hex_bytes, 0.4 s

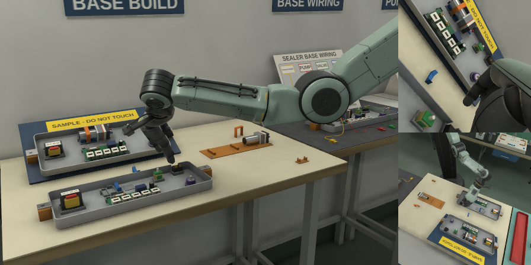R -104 359 922, 28 92 27, -50 -9 86, 35, tips 19 18 149, 19 94 150, 8 52 89, -14 48 80. Base. Camera 439, -1 31 95, 100 2 0

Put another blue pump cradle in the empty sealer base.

9639A17D5758CAC7B7A008007EE800800815800800800800800800800800800800
